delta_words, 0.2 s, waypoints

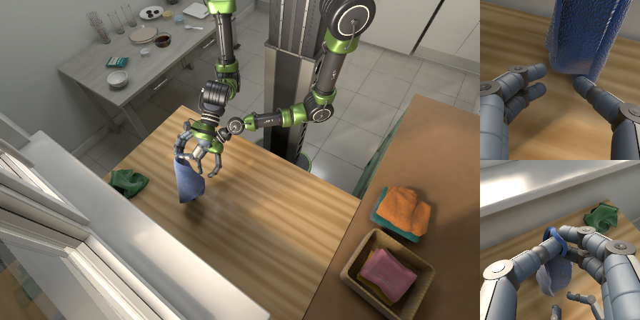R -249 690 462, -76 56 -33, -47 -13 87, 0, tips 0 -6 142, 12 7 145, -12 7 144. L -207 913 511, -30 46 -84, -94 0 34, 28, tips 0 23 145, 12 -22 147, -12 -22 147. Base. Camera 1833, -6 85 53, 100 7 0

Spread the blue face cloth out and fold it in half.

R right 0t500513492i500489495m500489495 L close 1t500500500i500500500m500500500 B500500500
